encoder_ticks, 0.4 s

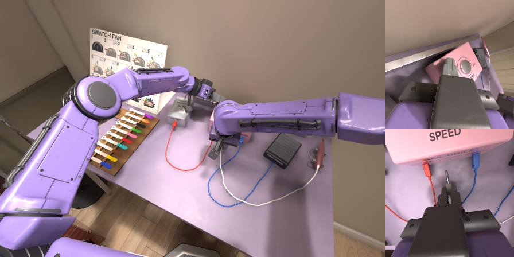R joints 113 14 56 97 -66 -69 106, 513 -23 53, 25 -3 -97, -13 -99 0, 12. L joints 103 9 36 50 39 -51 -49, 696 4 110, 24 -80 -54, -73 -52 44, 0. Torso joints 693. Base. Camera 122 16 604, 62 12 -77, 19 -98 0
3338,2202,2681,3157,1300,1262,3251,12,3222,2150,2462,2622,2497,1468,1485,0,693,0,0,2048

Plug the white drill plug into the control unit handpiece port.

3321,2196,2676,3133,1289,1274,3238,0,3207,2138,2456,2600,2494,1456,1497,0,692,0,0,2048
